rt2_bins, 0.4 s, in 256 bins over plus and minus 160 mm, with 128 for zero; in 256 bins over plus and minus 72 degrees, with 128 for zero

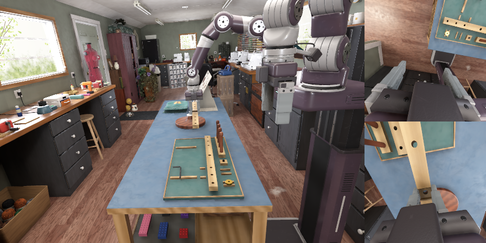R 488 -218 135, -1 1 -100, 100 2 -1, 30. L 281 386 314, 0 0 -100, 0 -100 0, 94. Base. Camera 473 894 484, 8 -94 -34, -100 -6 -7

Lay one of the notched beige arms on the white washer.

0 126 48 121 128 128 127 203 128 128 128 128 128 128 0 128 128 128
